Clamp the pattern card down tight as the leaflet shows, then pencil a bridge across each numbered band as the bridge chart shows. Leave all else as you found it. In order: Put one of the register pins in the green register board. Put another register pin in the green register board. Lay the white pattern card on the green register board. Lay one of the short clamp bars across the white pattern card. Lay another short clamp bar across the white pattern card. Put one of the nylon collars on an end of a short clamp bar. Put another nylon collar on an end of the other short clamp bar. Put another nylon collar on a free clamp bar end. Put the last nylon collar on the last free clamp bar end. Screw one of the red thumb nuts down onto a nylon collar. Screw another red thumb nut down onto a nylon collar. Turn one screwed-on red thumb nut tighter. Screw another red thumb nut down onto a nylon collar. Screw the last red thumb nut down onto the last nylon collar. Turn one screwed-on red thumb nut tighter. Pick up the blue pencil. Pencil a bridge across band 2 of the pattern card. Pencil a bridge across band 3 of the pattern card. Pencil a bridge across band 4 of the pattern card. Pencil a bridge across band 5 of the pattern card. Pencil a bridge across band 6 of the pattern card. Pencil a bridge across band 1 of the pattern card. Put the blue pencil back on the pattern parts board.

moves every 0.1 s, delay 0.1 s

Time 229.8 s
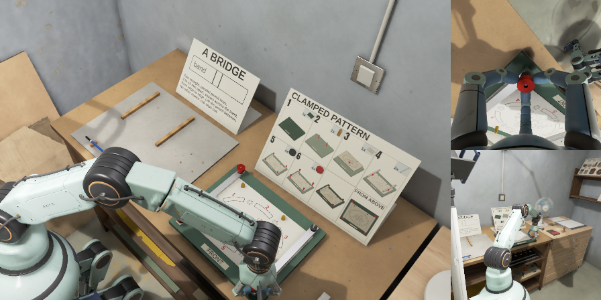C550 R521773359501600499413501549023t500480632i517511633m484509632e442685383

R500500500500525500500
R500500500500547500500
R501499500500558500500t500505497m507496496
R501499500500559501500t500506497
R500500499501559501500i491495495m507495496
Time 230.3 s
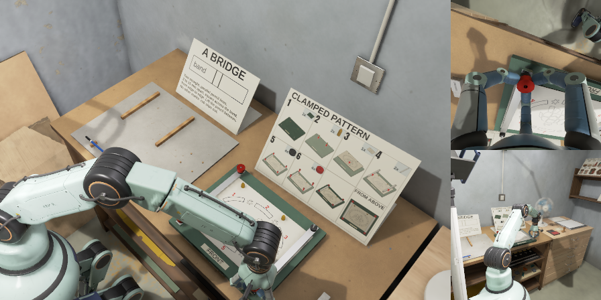C550 R522773359500600499464501593021t500481632i516510632m485509631e442685383

R500500499501560500500
R500499500500559500500
R500499500500560500500
R499500500500560500500
R499500500500560500500
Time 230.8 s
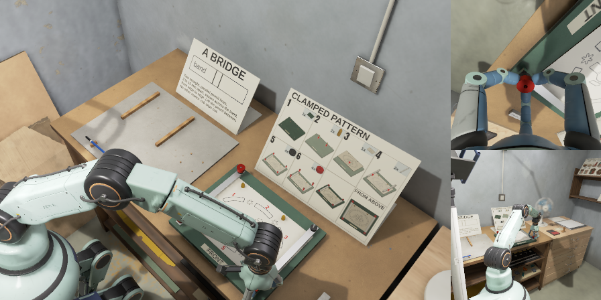C550 R522773359501600500568499573021t500481632i516510632m484509632e442685383

R499500500501559500500
R499500500501560500500
R499500500500560500500
R499500500500560500500
R499500500500561500500
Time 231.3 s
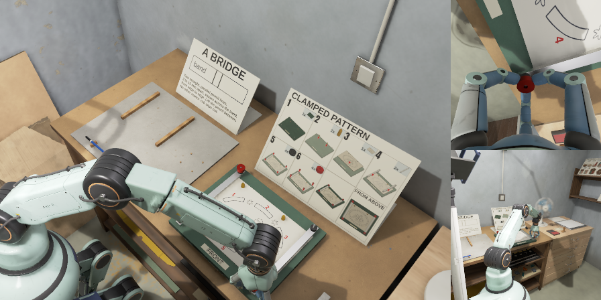C550 R522773359501600500596499471021t500481632i515510632m484509632e442685383

R500500501501560500500
R500500501501559500500
R500500501500560500500
R500500501500560500500
R500500501500560500500
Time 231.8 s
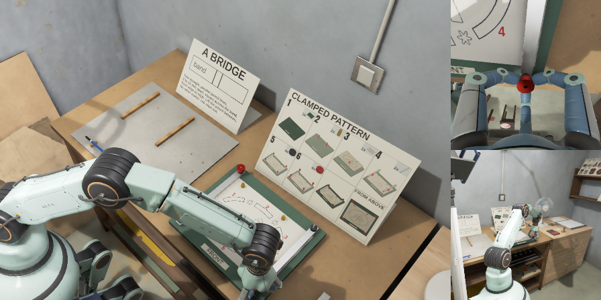C550 R521774359502600500515499401021t500481632i515511632m484509632e441684383

R500500501500559500500
R500500501500560500500
R500500501500560500500
R501500501500560500500t500504498i494495496m505496497
R501500501500560500500t500501499i498498499m502499499
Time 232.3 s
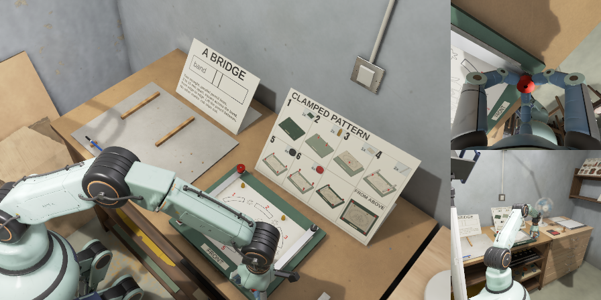C550 R521774359501600499418501443021t500481632i516510633m484509632e442684383

R501500501500552500500t500499500i501501500m499500500
R501500500500510500500t500497500i502502500m497501500
R500500500500465500500t500497500i502502500m497501500
R500500500500444500500
R500500499500441500500
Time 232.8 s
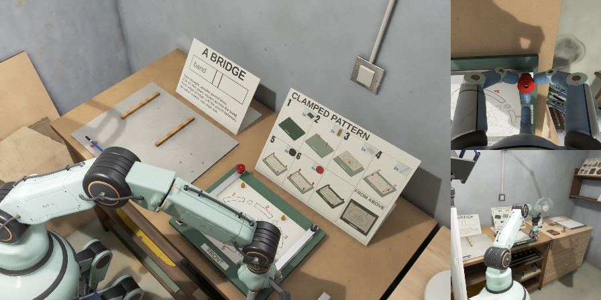C550 R521773359501600499409501459028t500478632i518513633m482510632e442684383

R500500499500440500500i501500499m499501500
R500500499500441500500i501499499m499501500
R500500500500440500500
R500500500500441500500i501499500
R500500500500440500500m499500500
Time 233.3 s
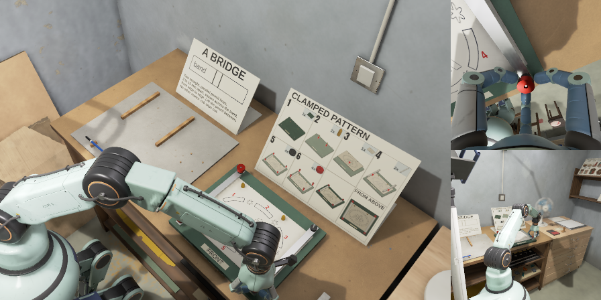C550 R521773359501600500498500400030t500477632i520512632m480512632e442684383

R500500499500441500500
R500500499500440499500
R500500500500441499500
R500500500500440500500
R501500500499440500500
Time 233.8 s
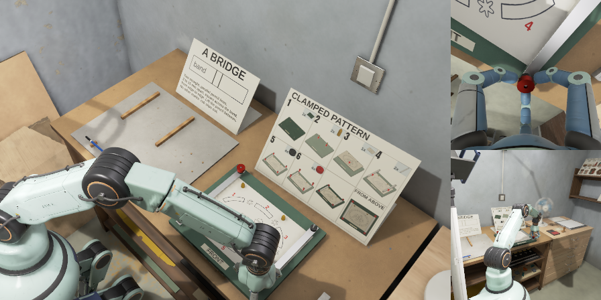C550 R521773359502600501589499454030t500477632i520511632m480512632e442684383

R501500500499441500500
R500500501500441500500
R500500501500440500500
R500500500500441500500
R500500500499440500500
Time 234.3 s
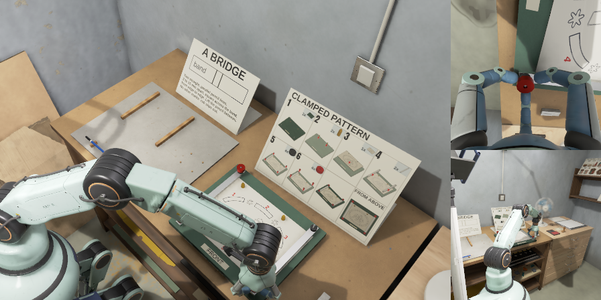C550 R522773359501600501580499560030t500477632i520511632m480512632e442685383

R500500500499441500500
R500500501500440500500
R500500501500441500500
R500500500500440500500
R499500500500440500500t500505500i496498500m504498500
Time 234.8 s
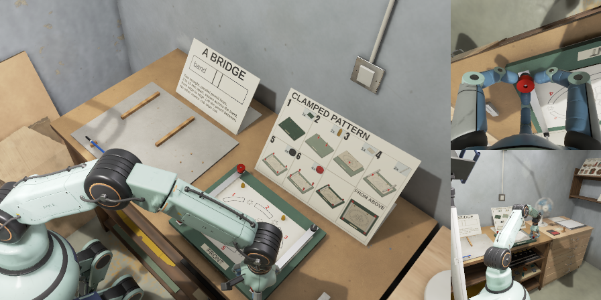C550 R522773359500600500481500598030t500477632i520511632m480511632e442685383

R499500500500441500500
R500500500499444499500i496498500m504498500
R500500501499466499500t500498500i498499500m502499500
R500500501500488500500t500501499i497497498m503498498
Rt500504497i494495496m506497496
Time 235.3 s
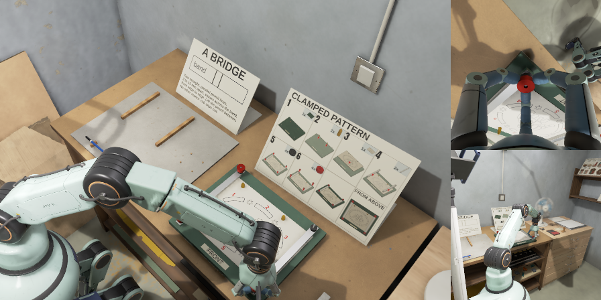C550 R521773359501600499413501549024t500479633i517511633m483510633e442685383

Rt500505497
R500500500500504500500
R501500500500525500500t500504498
R501500500500547500500
R500500500500557500500i494496496
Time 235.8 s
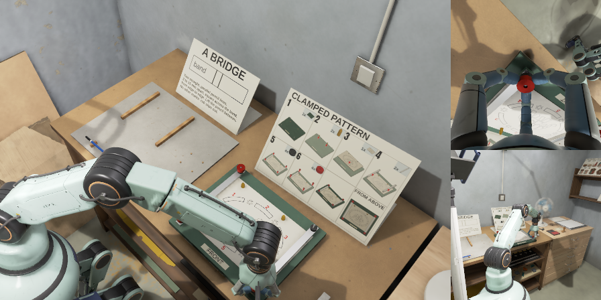C550 R521774359500600499428501569022t500480632i517510632m485510631e442685383

R500500500500559500500t500505498i493496495m504496497
R500500499501560500500t500505497i492495494m505495496
R500500499501561500500t500506497i492495495
R500499499500560501500
R500499499500560501500
